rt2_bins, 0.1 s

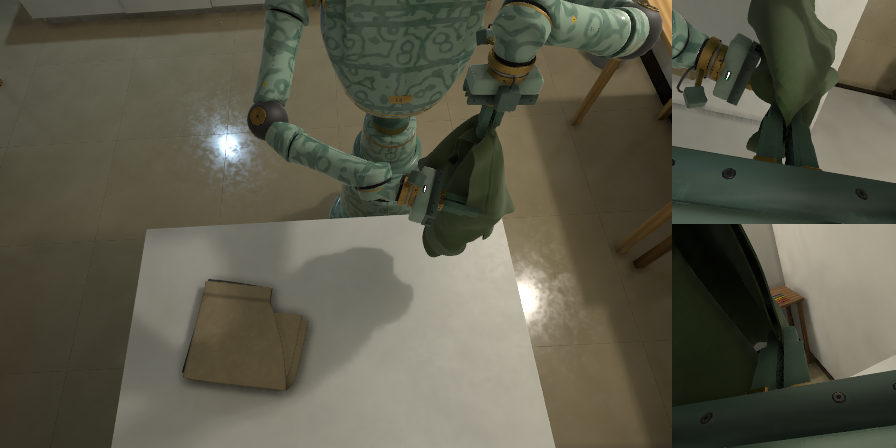R 530 107 424, 30 95 -10, 95 -31 1, 3. L 455 105 584, 17 -6 -98, 1 100 -6, 5. Base. Camera 965 -146 1246, -45 -3 -89, 2 100 -4

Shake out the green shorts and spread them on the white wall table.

0 128 128 128 128 128 128 255 128 128 128 128 128 128 255 128 128 128
